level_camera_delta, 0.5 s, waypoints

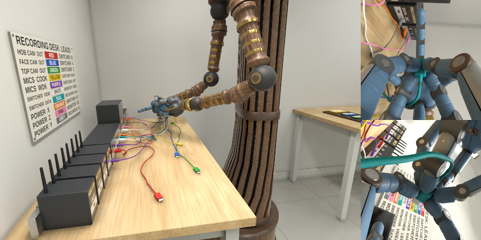R -161 270 1371, -8 -7 -99, -13 -99 8, 17, tips 0 -18 162, 115 0 177, 1 19 164, -115 0 177. L -138 265 1366, -81 16 57, -51 -68 -53, 17, tips 0 17 178, 16 1 178, 0 -19 179, -18 1 178. Base. Camera 436, -1 25 97, 100 3 0

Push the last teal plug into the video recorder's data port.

R500500500500500500513t500493500i526500484m498506499r473500483 L500500500500500500485t500497498i495498498m500508497r506500497
